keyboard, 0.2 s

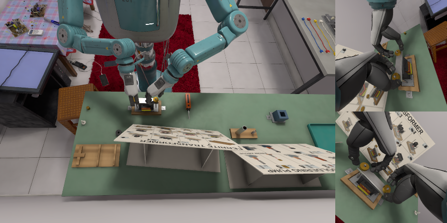R -112 650 369, 0 100 0, 12 0 -99, 30, tips 11 24 124, 24 69 124, 6 69 125. L -17 650 371, 0 100 0, 83 0 56, 30, tips 20 -24 124, 24 -70 125, 6 -69 124. Base. Camera 1558, 5 90 42, 100 -6 0

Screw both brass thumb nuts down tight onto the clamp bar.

R> r1 w1 q17 thumb 1 1 1 index 1 -2 0 L> r2 q16 thumb -1 -1 0 index -1 0 0
